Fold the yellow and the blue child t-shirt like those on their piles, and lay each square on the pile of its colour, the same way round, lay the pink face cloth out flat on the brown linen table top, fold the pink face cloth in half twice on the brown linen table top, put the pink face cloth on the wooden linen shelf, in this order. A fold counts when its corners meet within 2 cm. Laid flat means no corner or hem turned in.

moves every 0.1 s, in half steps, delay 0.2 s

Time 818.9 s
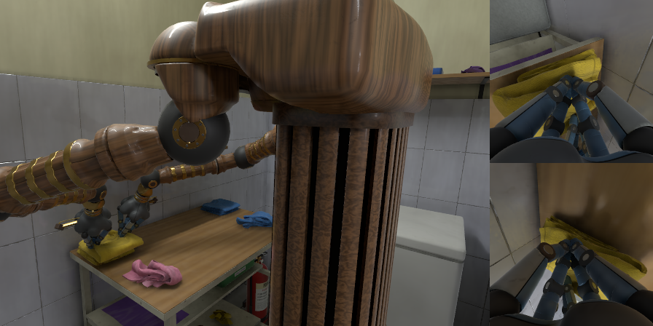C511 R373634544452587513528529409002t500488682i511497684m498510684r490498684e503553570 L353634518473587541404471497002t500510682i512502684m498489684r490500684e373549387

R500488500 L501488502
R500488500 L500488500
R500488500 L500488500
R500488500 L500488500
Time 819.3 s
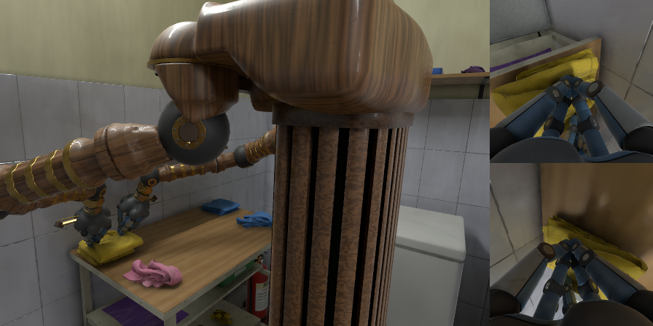C511 R373632544452587513528529409002t500488682i511497684m498510684r490498684e503552571 L353632518473587541404471497002t500510682i512502684m498489684r490500684e373548387

R500490500 L500488500
L500492500
hold
hold
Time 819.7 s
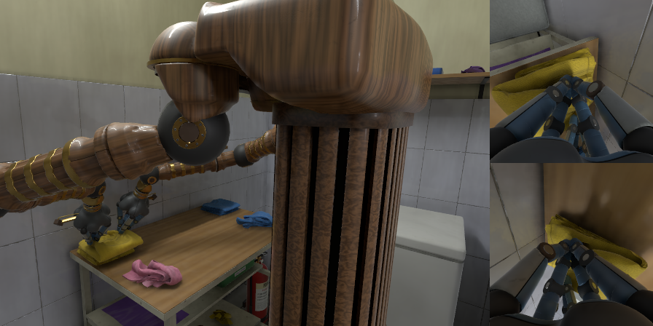C511 R372630544452587513528529409002t500488682i511497684m498510684r490498684e503551571 L353631519473587541404471497002t500510682i512502684m498489684r490500684e372547387

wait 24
R498496501501500502500 L498498501501500502500
R497494502 L496496501
R495494504502500503500 L496494501502500503500
R494494505 L494494502e499496508
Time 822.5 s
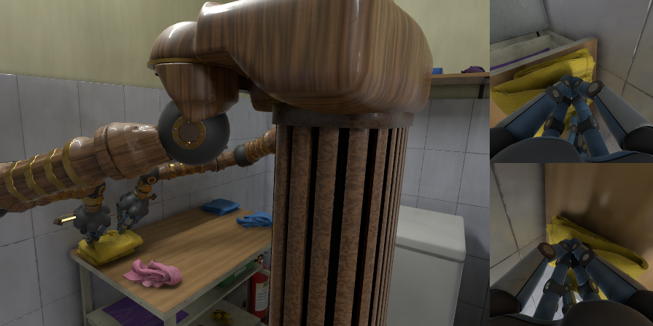C511 R372630545452587513528530409002t500488682i511497684m498510684r490498684e503551571 L352631519472587541404471497002t500510682i512502684m498489684r490500684e372547387

R494496505502500503500 L494496502502500503500
R492496506504500505500 L492494503504500505500
R491496507 L492496503504500505500
R491494507502500503500 L491496505
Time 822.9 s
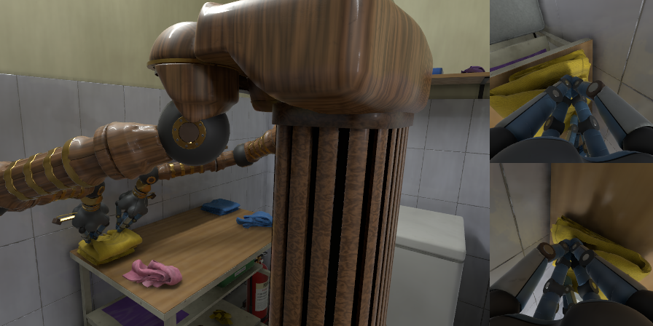C511 R370629546449585515527532409002t500488682i511497684m498510684r490498684e503552571 L350630520470585543405468497002t500510682i512502684m498489684r490500684e372547387

R489496506502500506500 L491496505502500503500
R491498507502500506500 L489496506502500506500
R489498509504500505500 L489498506502500506500
R487498510 L489498506504500505500
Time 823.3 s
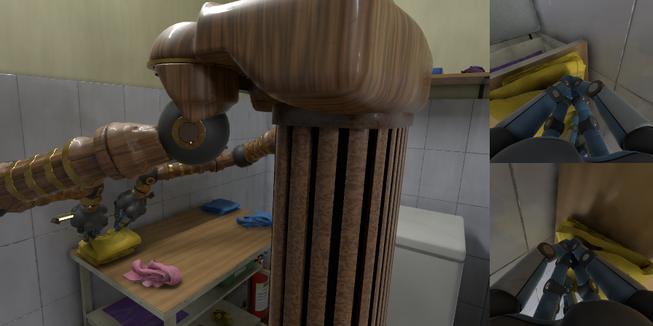C511 R367629548447583516526534410002t500488682i511497684m498510684r490498684e502552570 L347629521467583545406465496002t500510682i512502684m498489684r490500684e372547388

R488500507502500503500 L489500506
R486500508 L487500506
R487500510 L488500507501500502500
R489500509501500502500 L488500507502500503500
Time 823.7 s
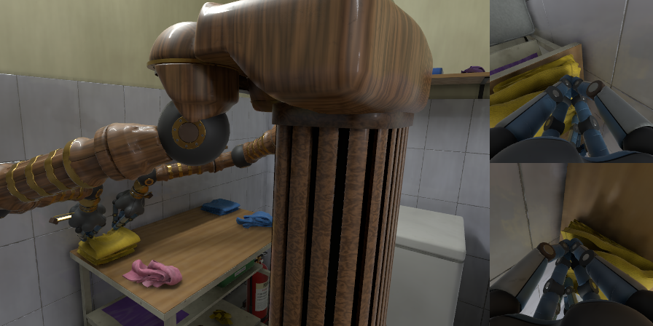C511 R363629550445582518526537411002t500488682i511497684m498510684r490498684e500552569 L344630523466582546407464496002t500510682i512502684m498489684r490500684e373548388

R489500506502500503500 L489500506
R491500505 L491500505501500502500
R492502503 L492502503501500502500
R494504505 L495504504
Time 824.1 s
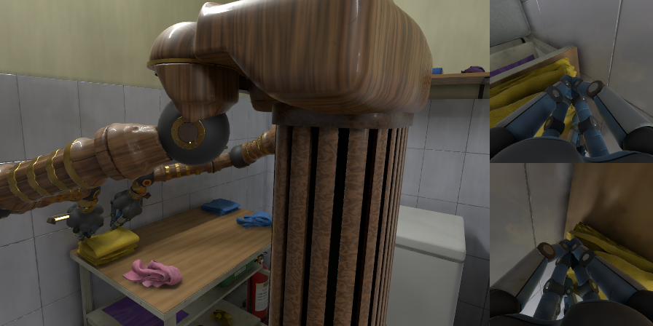C511 R361629552444581518525538411002t500488682i511497684m498510684r490498684e499553568 L341630524465581547407463495002t500510682i512502684m498489684r490500684e373548390

R495506504 L497506502
R497506502 L496506501
R498506501 L497508500
R498506501 L500506500
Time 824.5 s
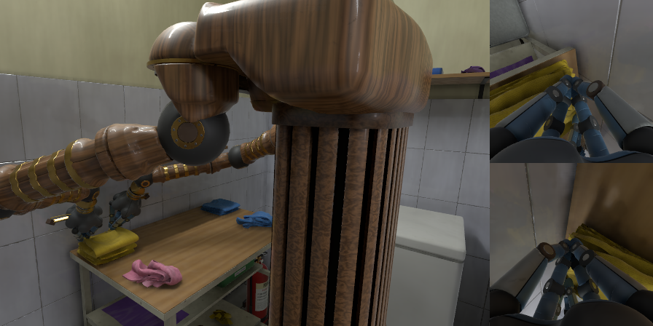C511 R359631553444581518525538411002t500488682i511497684m498510684r490498684e497553567 L340631525465581547408462495002t500510682i512502684m498489684r490500684e373549391

hold
R502500499 L502500499
hold
L502498499
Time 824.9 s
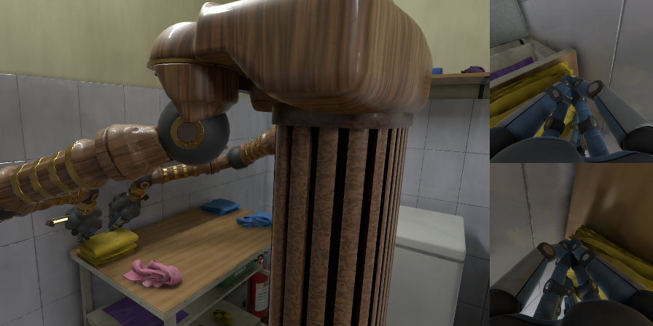C511 R358632554444581519525538411002t500488682i511497684m498510684r490498684e497554567 L339633525465581547408462495002t500510682i512502684m498489684r490500684e374550391

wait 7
R502500499501500502500t500515492i478503489m502479490r520502490 L502500499501500502500t500487492i477498489m502522489r520500490
Rt500505495i490503494m502491495r508502495 Lt500499497i489498494m502510494r508500495
R502502499t500491498i507503497m502508497r492502497 L502502499t500506497i507498497m502493497r492500498
Rt500491496i516503497m502517498r482502498e492498496 Lt500513498i516497497m502484497r482499498
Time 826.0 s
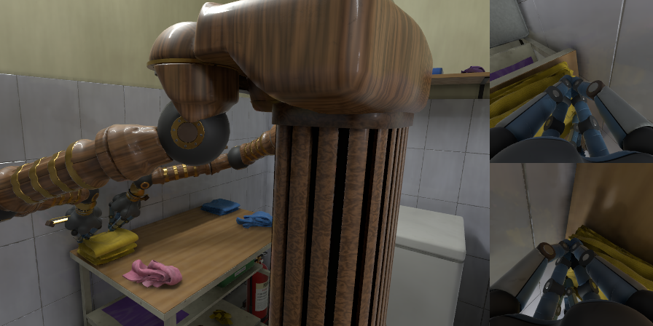C511 R358632553444581519525538411002t500488682i511497684m498510684r490498684e497554567 L339633525464580547408462495003t500511682i511502684m498489684r490501684e374550391

Rt500492497i517503494m502520496r487502495 L503500500t500513499i519497496m502488493r481499497
Rt500491499i517502495m502522496r487501498 Lt500510499i519498495m502483495r482499499
Ri507501498m501508497 Li507500498m501487496r494500498
Ri501500501r496500500 Li500500499m501488498
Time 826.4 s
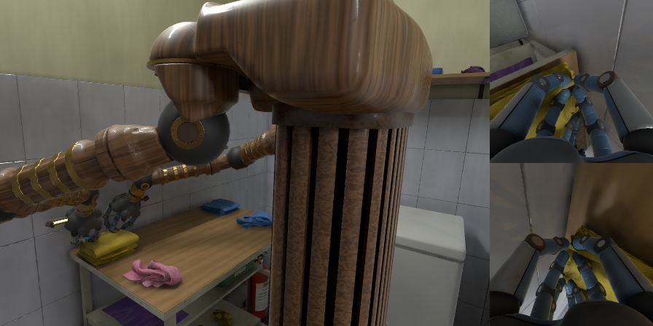C511 R358633553444580519525538411025t500479678i524500679m500524680r478500679e497554567 L339633525464580547408462495026t500524680i524500680m500479678r477500681e374551391

Lt500501500m500493500
Rm500498500 Lm500497501
Rm500498501 Lm500500503
Lm500502503
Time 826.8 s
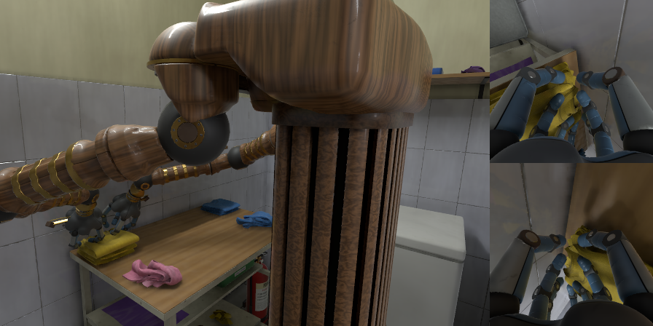C511 R358633553444581519525538411035t500474679i527500679m500529678r473500679e497554567 L339633525464580547408462495041t500527679i527500679m500466676r474500679e374551391

R504490499 L503490498m500503503
R506480498 L505480496m500504502
R508474494 L508474494m500504501
R509474493500502500500 L511474494m500504500
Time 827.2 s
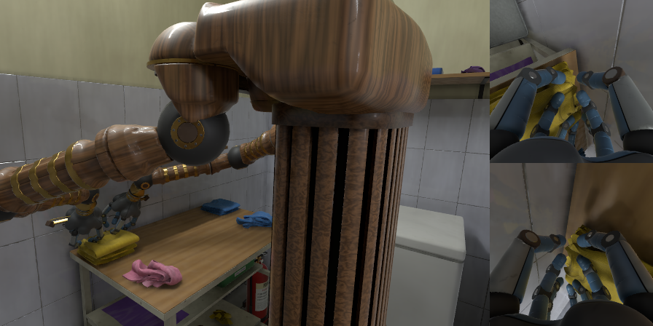C511 R359631553444580519525538411034t500474679i527500679m500527679r473500679e498553567 L339631525464580547408462495039t500527679i527500678m500469679r474500679e373550390

R512474493498502501500 L512474493500498500500
R513476494496504501500 L513476490500496497500e496488501
R518476494494506499500 L512476486501494494500e495486494
R522476493494506499500 L512474483501494494500
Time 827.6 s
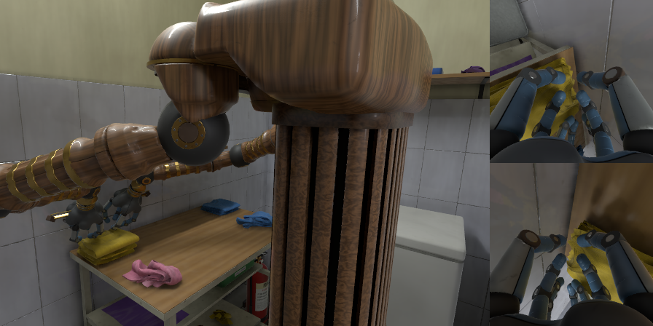C511 R361625552444580519523537410034t500474679i527500679m500527679r473500679e500551569 L342626523464580547408462493035t500527679i527500678m500472679r474500679e372547388

R525476493496506501500 L511476479502494496500
R529478495496506501500 L514478476502494496500
R532482495494506499500 L515480473502494493500
R533486497494506499500e519494511 L512482470501494494500
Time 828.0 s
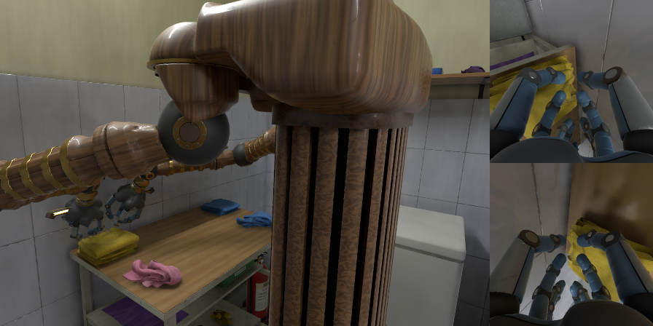C511 R366621551444581518519534408034t500474679i527500679m500527679r473500679e504551572 L344621519465581546407466488035t500527679i527500678m500473679r474500679e372546383

R533488494494506499500e517496509 L512486470501494494500
R533490497494506499500 L512488470502494496500
R532492498 L510492471502496496500
R526494497497504500500 L510494477500496497500
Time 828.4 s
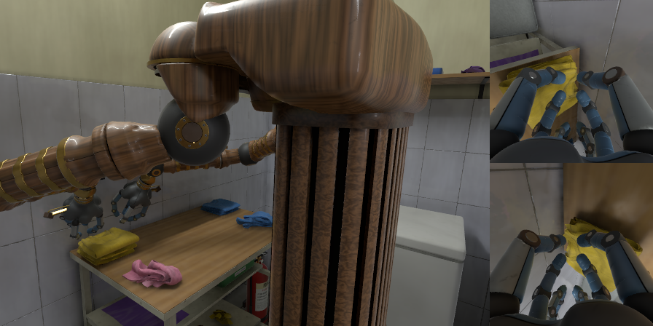C511 R373618550445582518514530406034t500474679i527500679m500527679r473500679e509551574 L346618512465582546406470483035t500527679i527500678m500473679r474500679e371545377

R516496498 L507496487
hold
hold
hold
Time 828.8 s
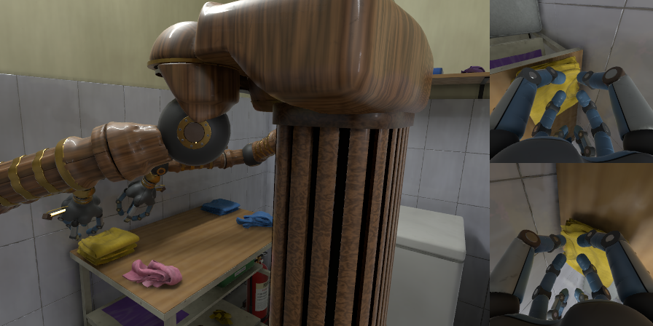C511 R377617550446582518512529405034t500474679i527500679m500527679r473500679e512551575 L348617509466582546406471482035t500527679i527500678m500473679r474500679e372546374

R494500499502498499500t500496500i503500500m500503500r497500500 L498500507500502500500t500503500i503500501m500498500r497500500
R486504501502496499500i504500500m500504500r496500500 L497502515498504501500t500504500i504500501m500497500r496500500
R480506501502496499500t500496500 L493506521498504501500i504500500r496500500
R477508500504494499500 L493508523498504501500
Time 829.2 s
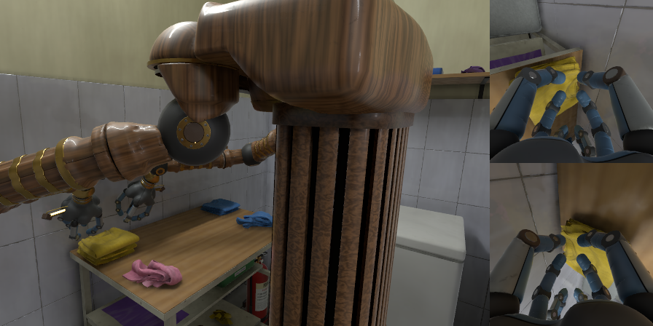C511 R375618550446582517514529405039t500471679i529500679m500529678r471500679e510551574 L347618511466582545406471483038t500529679i529500679m500471679r472500679e372545375

R477510500504494499500 L491510525498506504500
R477512500504494499500 L491512525498508504500
R477512503504494499500 L493514523498506504500
R477514503504492499500 L492516522498506504500
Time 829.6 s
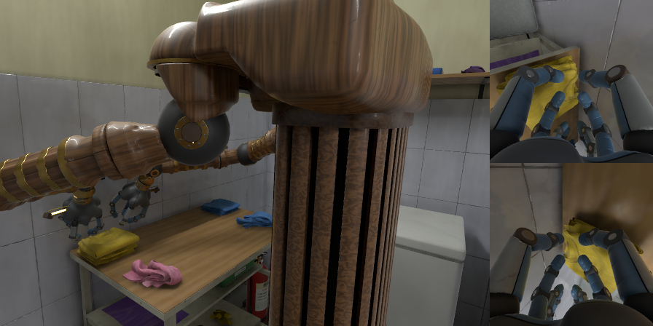C511 R369621550446583517519532407042t500469679i531500679m500531679r469500679e505550572 L344621517467583546406469488042t500531679i531500679m500470679r469500679e371545381

R478516502504492499500 L492518522498508504500
R481516505504494499500 L492518519498506504500
R482516504504494499500 L494518518498506504500
R485518504 L494518515
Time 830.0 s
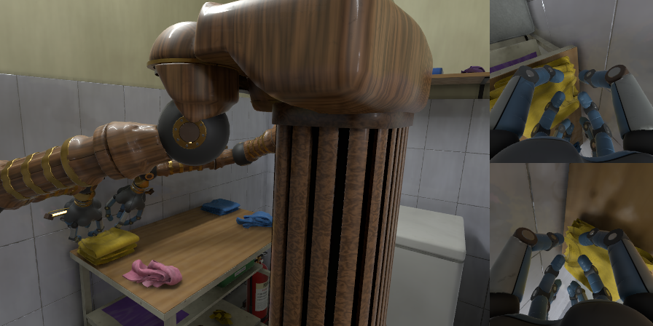C511 R364625551447583517524534409042t500469679i531500679m500531679r469500679e500550570 L342625522467583546406466494042t500531679i531500679m500470679r469500679e372546387

R487518503 L496520511498502501500
R488518502 L496520508
R494516502 L497518505
R496514501 L498516504
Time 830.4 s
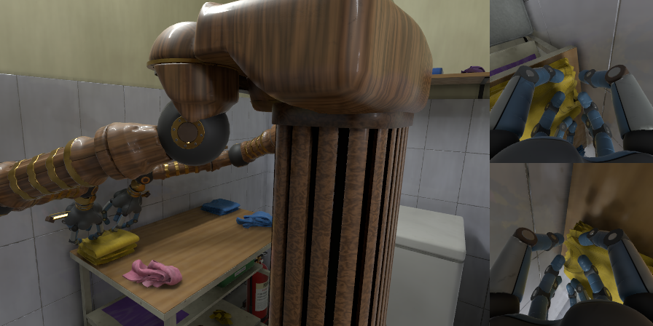C511 R360629552447583517526535410042t500469679i531500679m500531679r469500679e497551568 L340630525467583545406465496042t500531679i531500679m500470679r469500679e373548391

R497508500
hold
hold
hold
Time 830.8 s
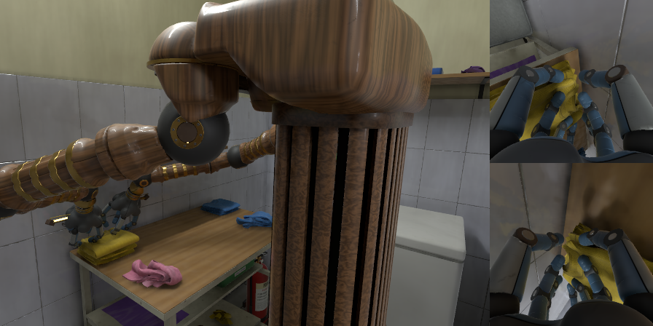C511 R359632552446583517526535410042t500469679i531500679m500531679r469500679e497553567 L340632525467583545406465496042t500531679i531500679m500470679r469500679e373549392

Rt500504500i495500500m500496500r505500500 L504500499t500495500i496500500m500506500r505500500
R503500498 L504502499e500498510
Rt500504500i495500500m500496500r505500500 L504502499t500495500i496500500m500506500r505500500
R505500496t500504500i495500500m500495500r505500500 L504500499t500495500i495500500m500506499r505500500
R505500496t500504500i495500500m500495500r505500500 L504502499t500495500i495500500m500506499r505500500
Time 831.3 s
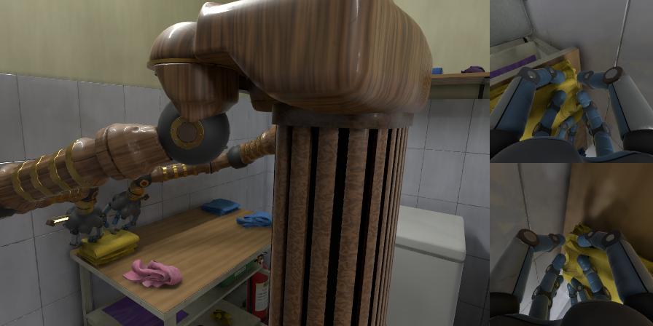C511 R360632552446583517526535410035t500473679i527500679m500528679r474500679e497553567 L340633525467583545406465496032t500526679i528500679m500475679r474500679e373548392

R503502498t500504500i495500500m500495500r505500500 L503502498t500495500i495500500m500506500r505500500
R503502498t500504500i494500500m500495500r506500500 L504502499t500495500i495500500m500505500r506500500
Rt500504500i494500500m500495500r506500500 L504502499t500495500i495500500m500505500r506500500
R503500498t500504500i494500500m500495500r506500500 Lt500495500i495500500m500506500r506500500
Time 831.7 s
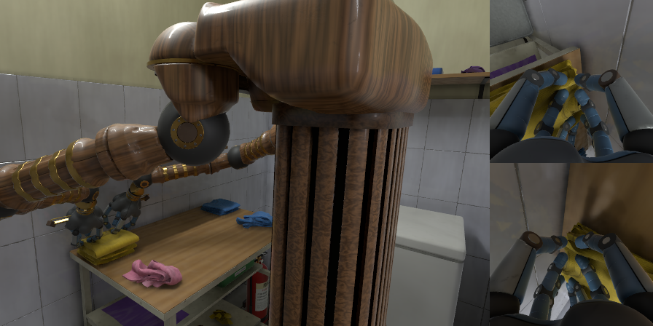C511 R360633552446583517526535410025t500478679i521500679m500522679r479500679e497553567 L341634525467583545406465496020t500520679i522500679m500481679r479500679e373549392

R503500498t500505500i494500499m500495500r506500499 L503500498t500495500i495500500m500506500r506500500
R502502496t500505500i494500499m500494499r506500499 L506502498t500495500i494500500m500506500r506500500
Rt500505500i494500499m500494499r506500499 Lt500494499i494500499m500507499r506500499
R503500498t500505500i494500500m501494500r505500500 L504502499t500494499i494500499m500507499r507500499
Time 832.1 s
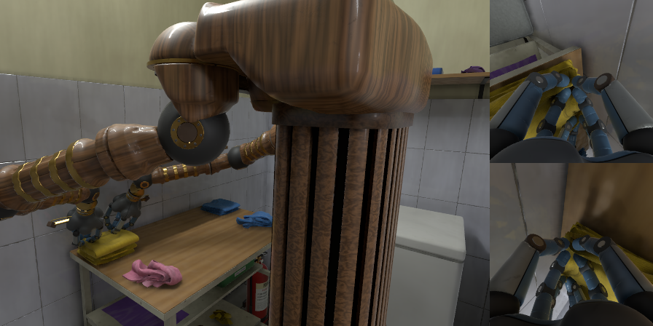C511 R360633551446583517525535410014t500483679i515500679m499517679r486500679e497554567 L341634525467583545406465496008t500514679i517500679m500487680r486500680e374550392

R503500498t500505500i494501499m501494499r505500500 Lt500494500i493499499m501508500r507500499
R503500498t500505500i493501499m501493499r505500500 Li493499499m501509500r508500500
Rt500506499i491501500m501491498r507500501 Lt500493499i492499499m501510499r510500500
Rt500507499i490501500r508500500 L502500499t500491499i489498499r511500498
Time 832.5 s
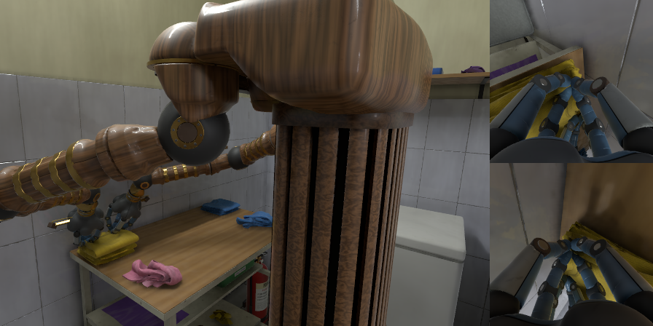C511 R360633551446583517525535410008t500488680i513499681m498515681r490500680e497554566 L342635525467583545406465496002t500511681i515502681m499489683r488500682e374550392

Rt500508499i489501498m502488499r509500499 Li488498498
Rt500510499m502487498 Lt500490497i488498496m501509496
Rt500511498 Lt500488494i485498491m501515493r517499492
Rt500511493i484502492m502483492r514499493 Lt500485492i481498488m502520490r522499489
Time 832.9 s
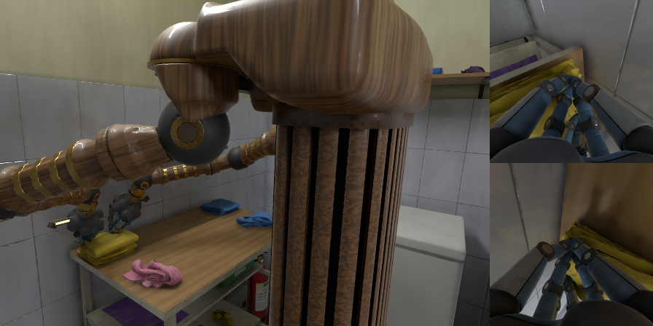C511 R360633551446583517526535410005t500489683i512498684m498514685r490501684e497554566 L342635525467583545406465496000t500510683i513502684m498490684r488501685e374550392

Rt500514491i478502489m502477489r520499490 Lt500484491i479497487m502522489r524500488
R503494498t500516490i475502488m502475488r523500489 L504494499
R505488496r522500489 L505488496i479497488
R506486498 L505486496
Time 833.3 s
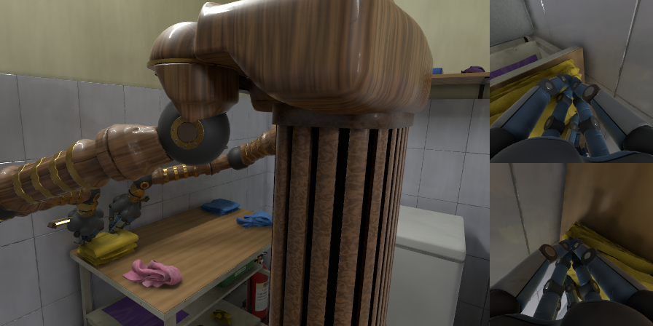C511 R360633551446583517526535410004t500489682i511498684m498513685r491500683e497554567 L342634525467583545406465496000t500508682i514503683m499491683r488500684e374550392

R508486497e495486504 L505486496
R506484495e494486502 L506486498
R505484496e494494499 L506484495
R505486496t500516491i476502488m502476488 L506486495
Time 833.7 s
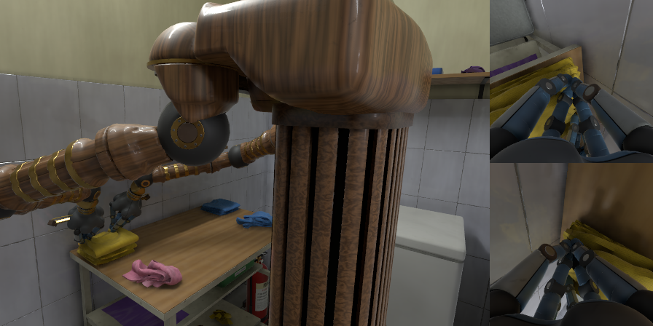C511 R361630550446583517526535410004t500489682i511498684m498513685r492500683e498552568 L343632524467583545406465496000t500508682i514503683m499492683r489500684e373548391

R506488498 L505488496
R504492499 L503490498
hold
R502498499
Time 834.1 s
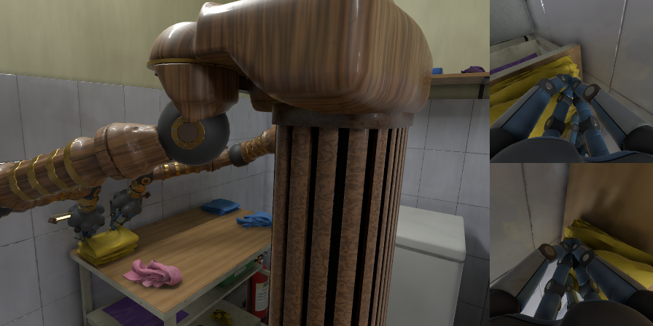C511 R362628550446583517525535410004t500489682i511498684m498513685r492501683e498551569 L343630524467583545406465496000t500508682i514503683m499492683r489500684e373547390

hold
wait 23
R508494497 L506494498501500502500
R511488494501498502500 L511488494
R514484492 L513484490501500502500
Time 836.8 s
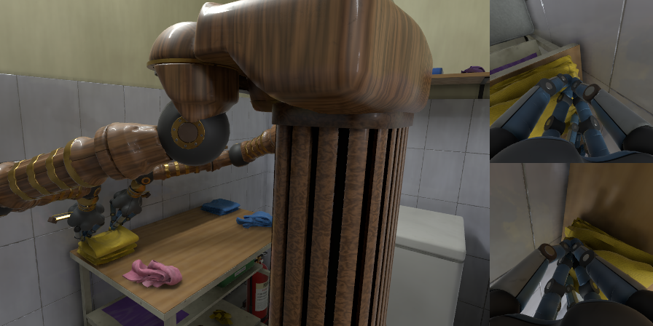C511 R362628549446583517526535410004t500489682i511498684m498513685r492501683e498551569 L344629524467583546407465496000t500508682i514503683m499492683r489500684e373547389

R514484489501500502500 L514482489501500502500
R515484490 L516482488501500502500
R517484489501500502500 L516482488502500503500
R517482489502500503500 L516480488502500503500
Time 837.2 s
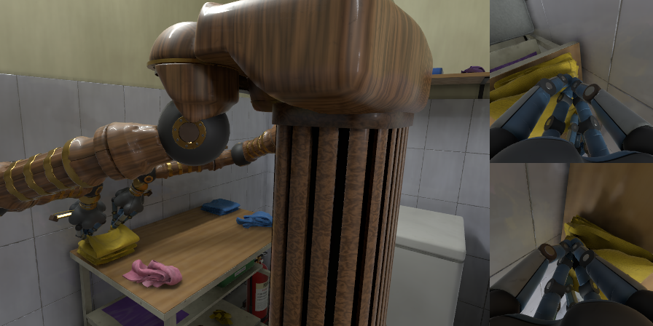C511 R365625548445582518526536410004t500489682i511498684m498513685r492501683e501550570 L346626521466582546407464495000t500508682i514503683m499492683r489500684e372547386

R517482489 L518480488501500502500
R517482489501500502500 L516482488501500502500
R515484490502500503500 L514484489501500502500
R514486492 L514486492501500502500
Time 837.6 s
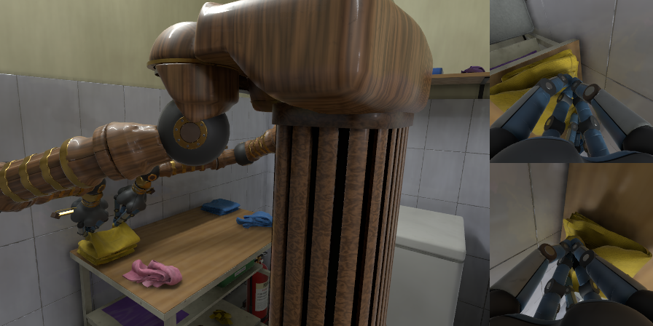C511 R368621546444581519525538411004t500489682i511498684m498513685r492501683e504550572 L349622519464580548408462495000t500508682i514503683m499492683r489500684e372546382

R511490494 L511488494
R506494495 L506492495500500503500
hold
R502498499 L502498499500500500500
